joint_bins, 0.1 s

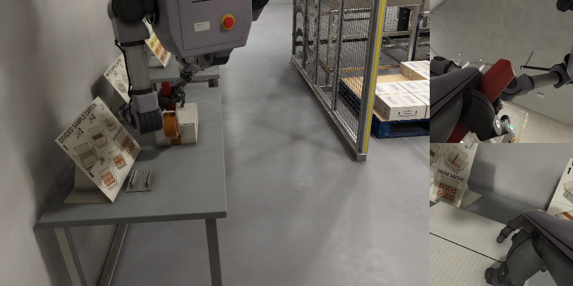R joints 37 -8 44 35 -81 -57, 536 -62 117, -35 15 -92, 44 90 -3, 30, tips 19 16 124, 23 78 125, 5 44 67, -12 41 60, -27 38 55. L joints -13 1 94 119 -97 -36, 236 8 287, -57 -81 14, -68 37 -63, 0, tips 14 -33 121, 20 -31 78, 5 -34 77, -10 -27 74, -25 -28 70. Torso joints 618. Base. Camera -1169 517 814, 81 -37 -46, -45 -89 -7

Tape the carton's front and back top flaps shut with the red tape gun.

128 128 128 128 128 128 72 128 126 128 128 130 128 128 128 128 128 128 128 128 128 128 131 127 126 127 128 129 0 128 128 128 128 128 128 128 128 128 128 128 128 128 128 128 128 128 128 128
